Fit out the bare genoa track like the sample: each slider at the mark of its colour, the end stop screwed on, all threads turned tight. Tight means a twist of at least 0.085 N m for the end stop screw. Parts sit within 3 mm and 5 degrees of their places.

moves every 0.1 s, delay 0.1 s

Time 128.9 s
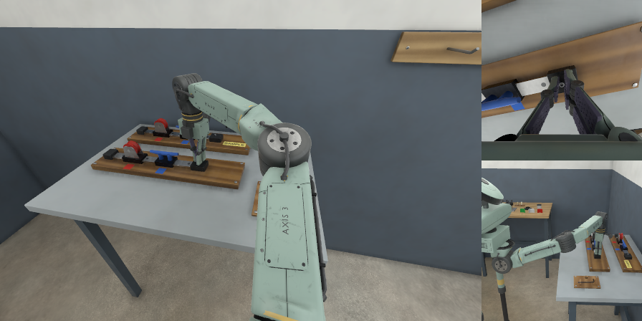C536 R459601393499600499580500439009e518553325

R502500498500557499500
R501501498500557500500
R501501498500556500500
R500501497500556500500
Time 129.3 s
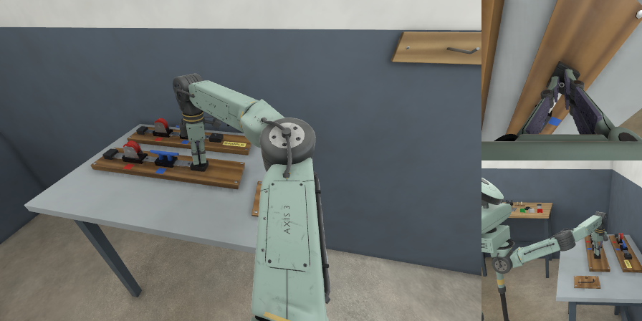C536 R460601392499600500510500400009e519550324

R500501497500554500500
R500500498500533500500
R500500500500512500500
R500500500
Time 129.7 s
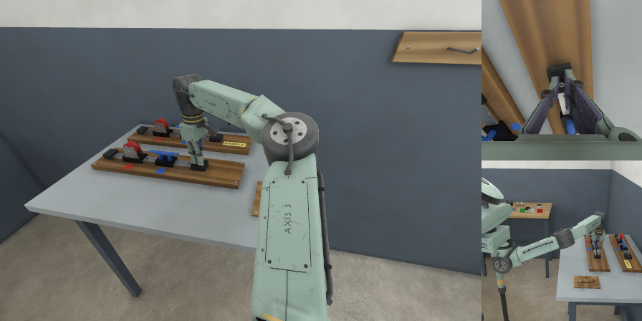C536 R460601391499600500460500409009e519547323

hold
R500500500500496500510
R501500501500476500500
R501500503500453499500
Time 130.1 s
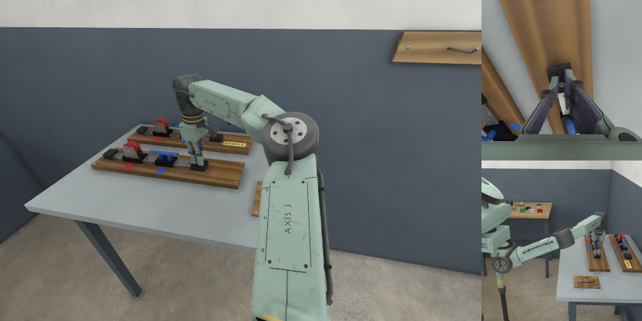C536 R460601391499600500473500404013e519548323

R500501503500442499500
R498500503500441500500
R499500503500441500500
R499500503500441500500
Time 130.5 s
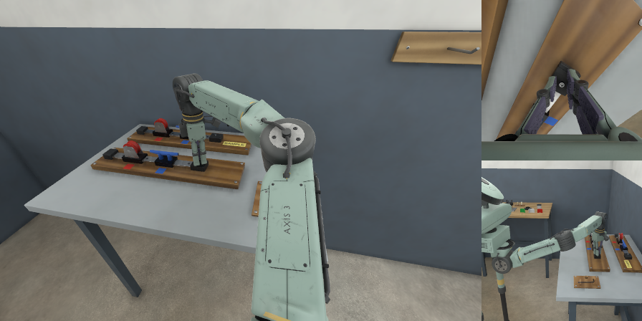C536 R459601392500600500545500411019e519551324

R498500502500439500500
R497500501500439500500
R497501501500441500500
R496500500500440500500
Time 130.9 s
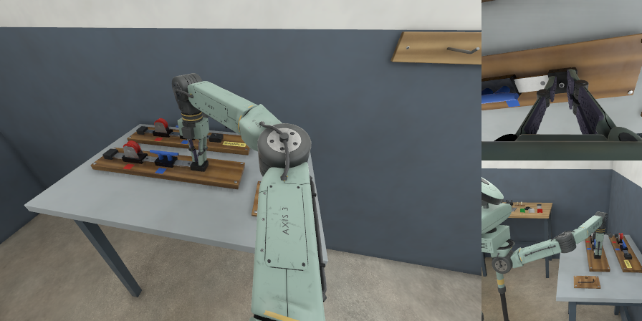C536 R458602393500600499599500488019e517554326

R496500500500439500500
R497500499500440500500
R498500498500440500500
R498500498500440500500
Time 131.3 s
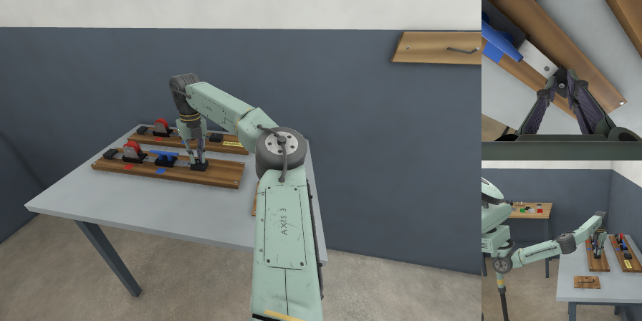C536 R457601393501600499572500569019e516557327

R499500497500440500500
R499500497500440500500
R500500497500440500500
R500500497500440500500
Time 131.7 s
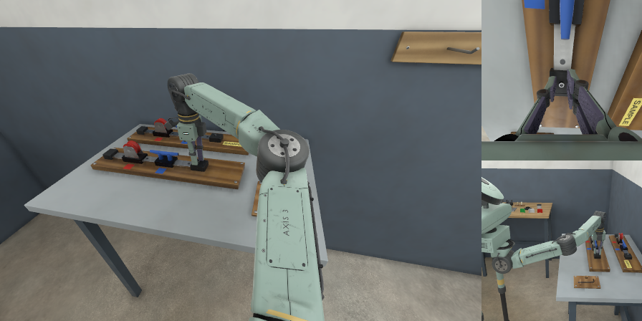C536 R457601391501600500493500600019e517558327

R501500497500439500500
R502500497500439500500
R502501498500440500500
R503500499500441500500
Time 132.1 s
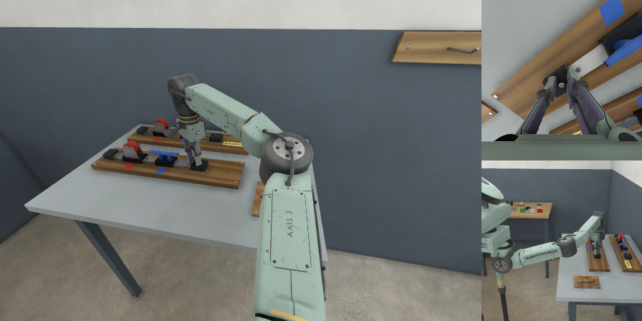C536 R457602390500600501418500558019e519560327

R503500499500440500500
R503500499500440500500
R503500500500440500500
R503500501500444500481
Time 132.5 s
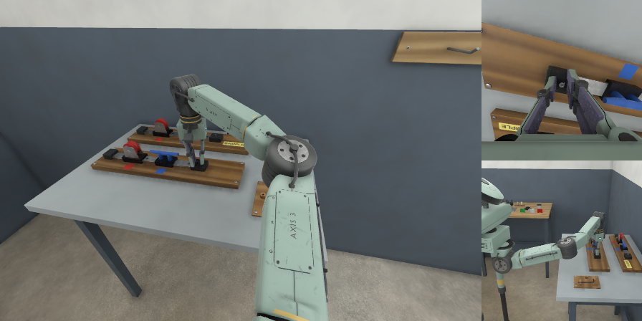C536 R459601390499600501403500474019e521561327

R502500501500465500500
R500500500500491499500
R498500499500522499500
R498501499500547500500
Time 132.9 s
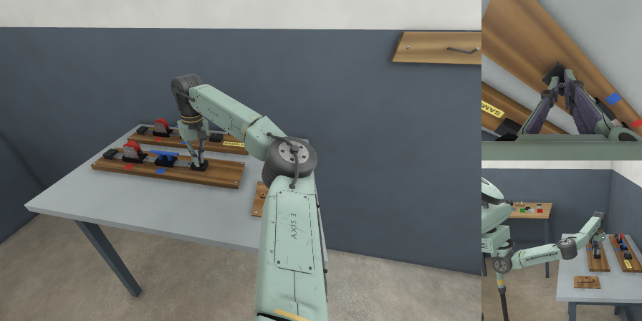C536 R459601390500600501410500457008e521561327

R497501500500559501500
R497501500500560500500
R497501501500561500500
R497501502500561500500
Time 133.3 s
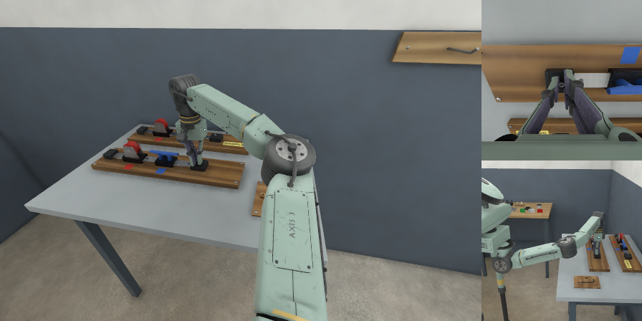C536 R458601390500600501409500542008e520560327

R497501502500560501500
R498501503500561501500
R498501503500560500500
R499501503500561500500
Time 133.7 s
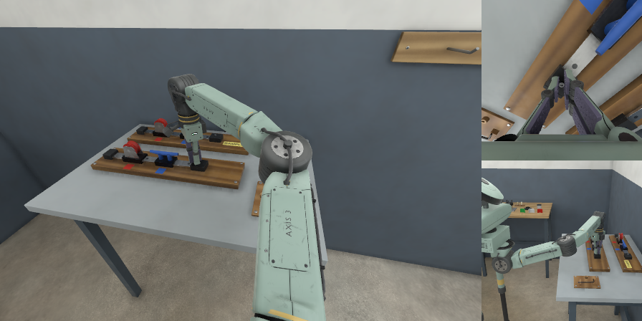C536 R457601391500600500474500597008e518558327

R500501503500562500500
R501501503500561500500
R501501503500560500500
R502501503500561500500e499499500
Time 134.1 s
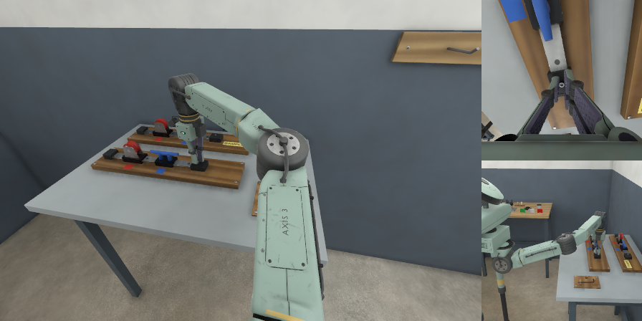C536 R457601392500600500550500587008e517557327

R502501502500561500500
R503501502500560500500
R503501501500561500500
R503501501500561499500
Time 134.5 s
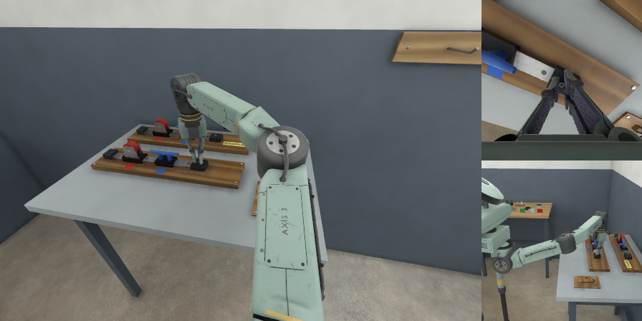C536 R458601393500600499600500505008e517555326

R503501500500561499500
R503501499500560500500
R503501498500562500500
R502501498500562500500
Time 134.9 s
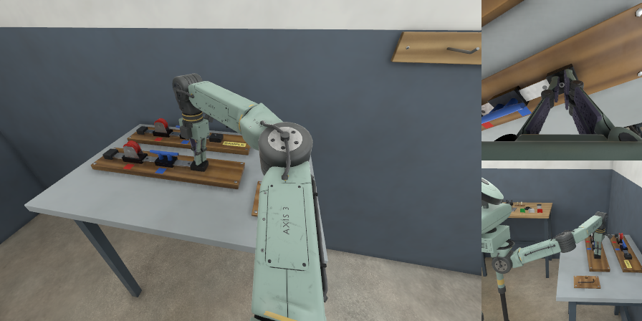C536 R459601393499600500566500425008e518552325

R501501498500561500500
R501501497500560500500
R500501497499561500500
R500501497499556500500
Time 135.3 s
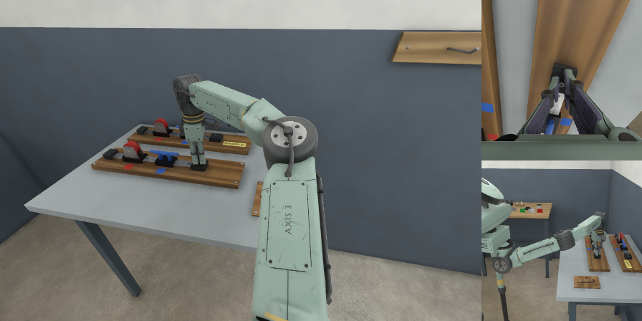C536 R460602391499600500483500401008e519549323

R499501498500535500500
R500501499500514500500
R500501500
hold
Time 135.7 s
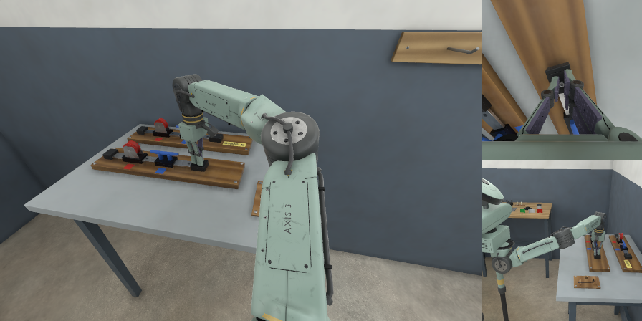C536 R460602391499600500453500412008e519547323

R500501500500496500511
R500500501500475499500
R501500503500452499500
R500500504499441500500
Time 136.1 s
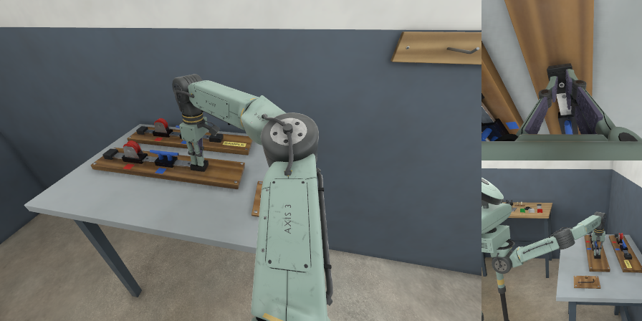C536 R460602391500600500485500401019e519548323

R500500503500438500500
R498500503500438500500
R498500503500439500500
R498500502500439500500
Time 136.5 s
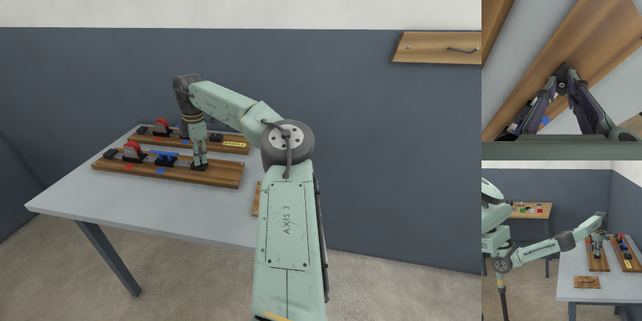C536 R459602393500600499568500427019e518552325

R498500501500440500500
R497500501500440500500
R496500501500440500500
R497500500500439500500
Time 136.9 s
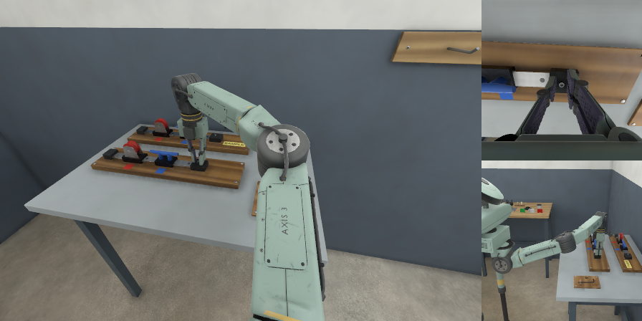C536 R458602393500600499600500507019e516555326

R497500499500440500500
R498500498500440500500
R498500497500439500500
R498500497500439501500
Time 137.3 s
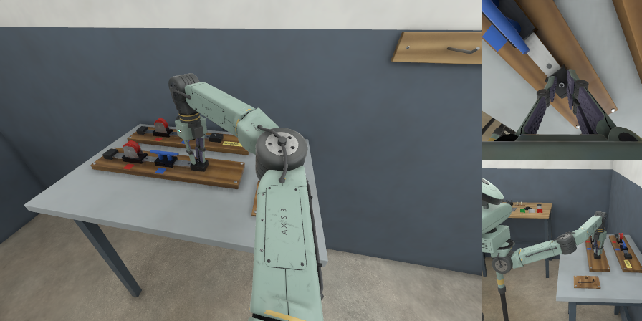C536 R457601392501600500558500581019e516557327

R499500498500438500500
R500500497500440500500
R500500496500439500500
R501500497500439500500
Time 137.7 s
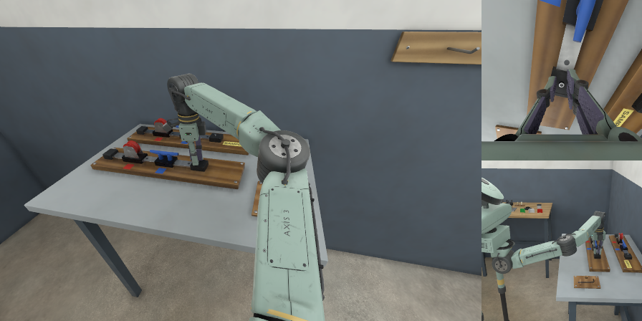C536 R457601391500600500474500596019e518559327

R501500498500438500500
R502501498500439500500
R503500498500440500500
R504500499500440500500
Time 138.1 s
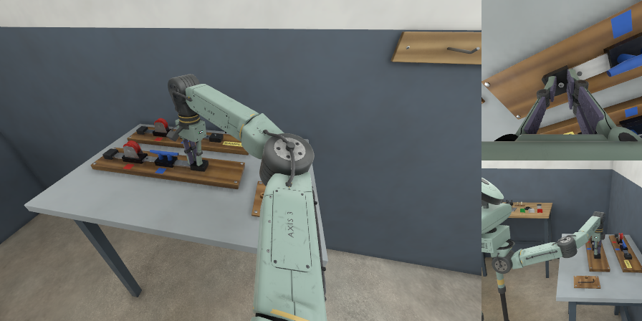C536 R458601390500600501408500539019e520560327

R503500500500439500500
R503500500500439500500
R503500500500443500481
R502500500500464500500
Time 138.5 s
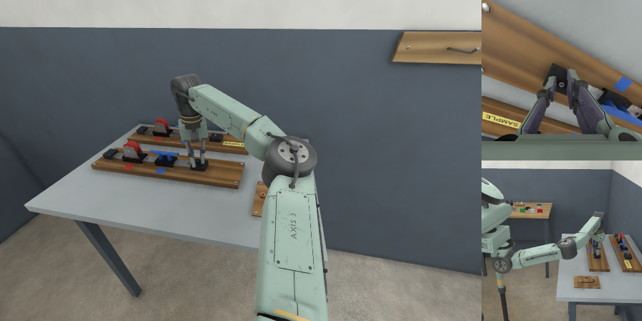C536 R459601390499600500410499456019e521562327

R500500501500490500500
R498500500500522499500
R497500500500547499500
R497500500500559500500
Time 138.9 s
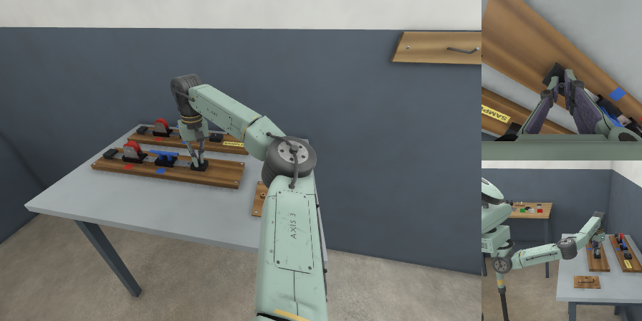C536 R459601390500600500403500477009e520561327

R497500501500560501500
R497500501500561500500
R497500502500561500500
R497500502501560500500
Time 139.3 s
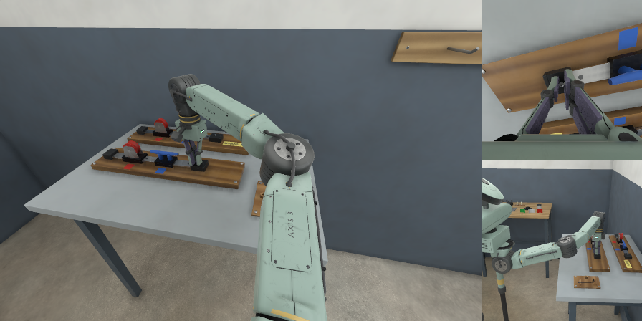C536 R457601390500600500421500561009e519559327

R498500503501560500500
R499500503500562500500
R499500504500561500500
R500500504500561500500
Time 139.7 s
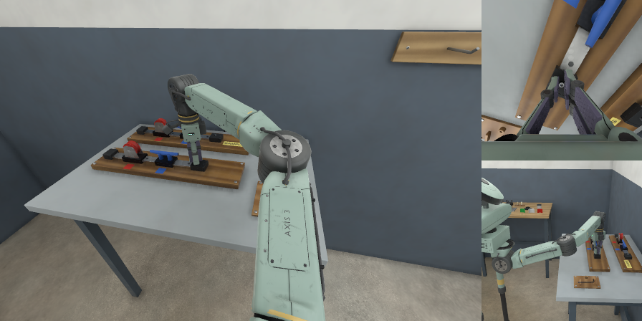C536 R457602392500600500497500600009e517558327

R501500503500560500500e499501500
R502500503500561500500
R502500503500560500500
R502500502500560500500
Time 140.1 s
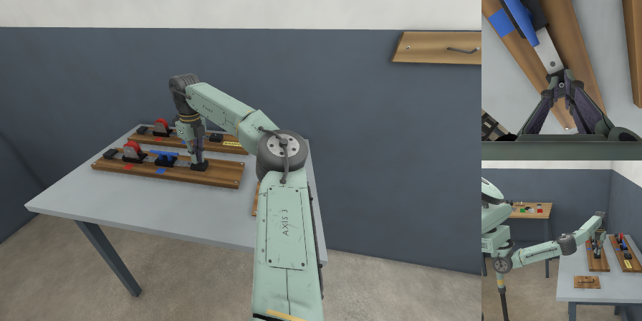C536 R457602393500600499575500566009e516557327

R503500502500561499500
R503500501500561499500
R503500500500561500500
R503500499501561500500
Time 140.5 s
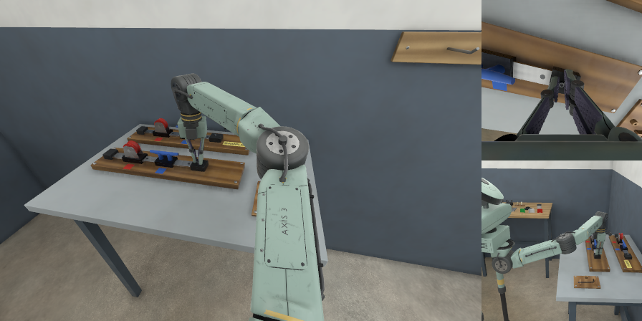C536 R458602393500600499599500483009e517555326

R503500499500561499500
R502500498500560500500
R502500498500560500500
R501500497500561500500
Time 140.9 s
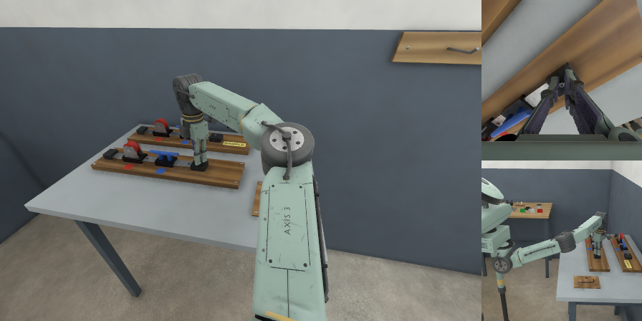C536 R460602392500600500549500413009e519552325

R501500497499561500500
R500500497499560500500
R499500497500558500500
R499500498500536500500
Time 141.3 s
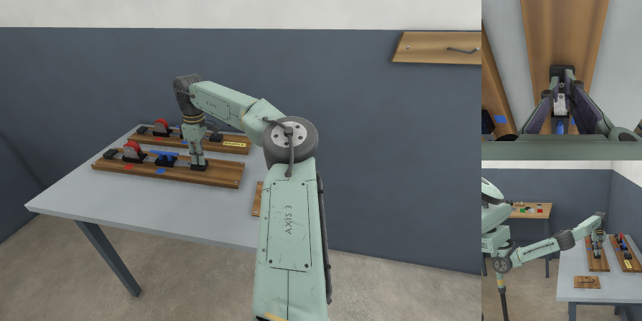C536 R460602391499600500474500403009e519550324

hold
hold
hold
R500500501500479500510
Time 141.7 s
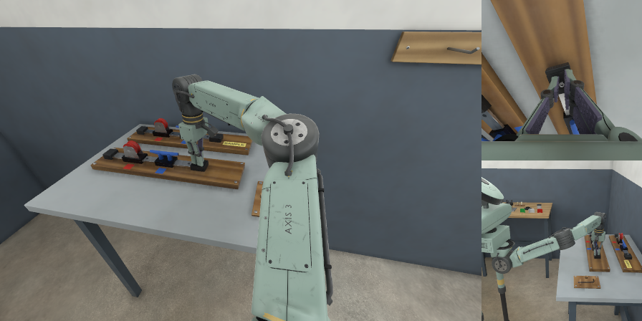C536 R460602391500600500454500411009e519548323

R501499502500459500500
R500499503500449500500
R500500503500449500500
R499500503500449500500
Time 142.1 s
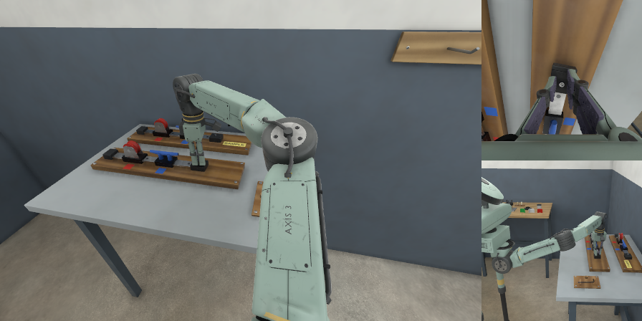C536 R460601392499600500517500402019e519551324

R499500503500449500500
R499500502500449500500
R499501502500448500500
R498501501500448500500
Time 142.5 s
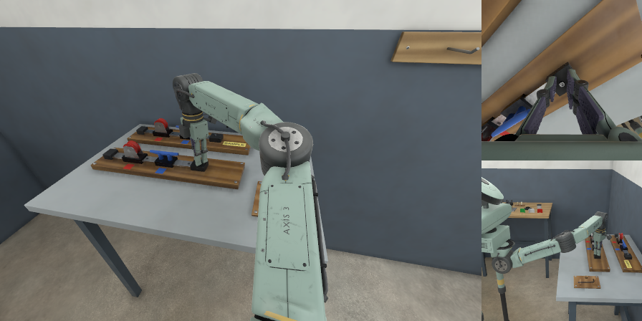C536 R459602393500600499579500439019e518554326

R497500501501452500481
R498500501501471500500
R500500500500492500500
R501501499500519500500
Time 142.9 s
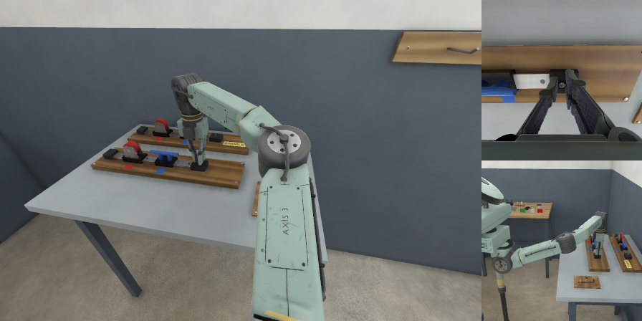C536 R459602393500600500598500479009e517555326

R502500499500539500500
R502500499500549500500
R502500498500550500500
R500500500500491500500
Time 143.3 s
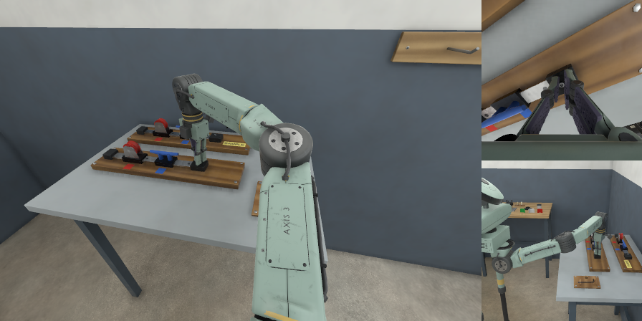C536 R459602393500600500566500425008e518553325

hold
R499500501
hold
hold
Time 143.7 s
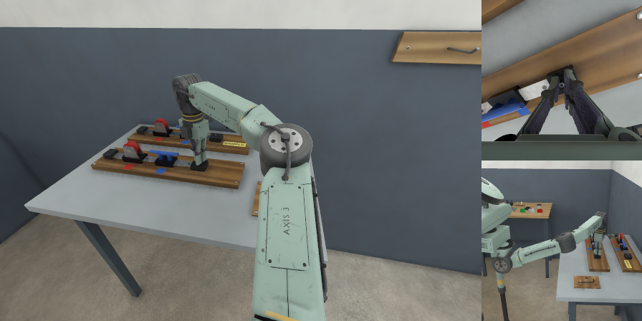C536 R459602393500600500583500445008e518554326

R500500500500506501500
R500500500499512501500
R500500499499514501500
R500500499500514500500
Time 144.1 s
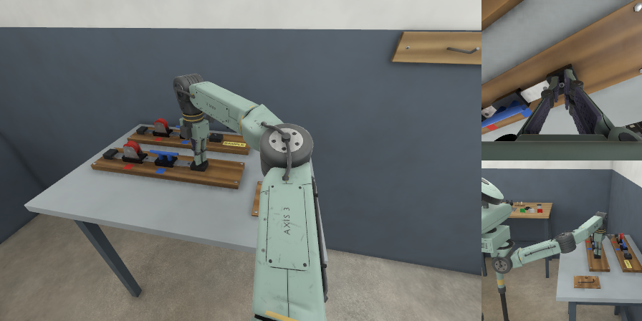C536 R459602393499600499576500435008e518554325

R500500499500514500500
R500500500500513500500
R500500500500509500500
hold
